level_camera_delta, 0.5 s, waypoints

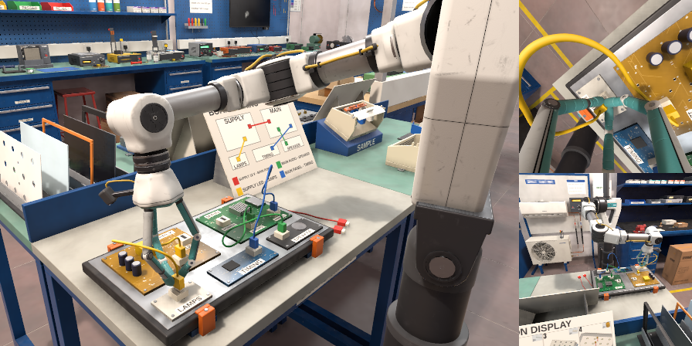R -145 447 605, 14 98 -14, 34 8 94, 2, tips 0 -9 197, 3 1 196, -4 10 198. Base. Camera 1377, 1 37 93, 100 -2 0

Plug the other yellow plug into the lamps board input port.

R503510498506501504527t500523491i476486487m525479485 B500500500
